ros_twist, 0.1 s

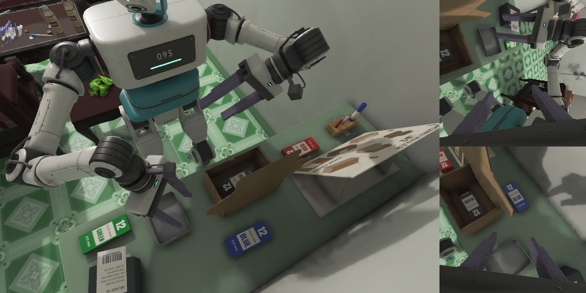R 536 -143 183, 29 30 -91, 72 -69 0, 72. L 387 39 330, -25 -72 -64, -9 -65 76, 86. Base. Camera 720 -167 792, -43 29 -86, 50 87 5

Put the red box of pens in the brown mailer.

right_twist: {linear: {x: 0.000, y: 0.000, z: 0.000}, angular: {x: 0.00, y: 0.00, z: 0.00}}
right_gripper: {position: 0.072}
left_twist: {linear: {x: 0.048, y: 0.134, z: -0.145}, angular: {x: 0.85, y: 0.60, z: 0.92}}
left_gripper: {position: 0.086}
cmd_vel: {linear: {x: 0.000, y: 0.000}, angular: {z: 0.00}}
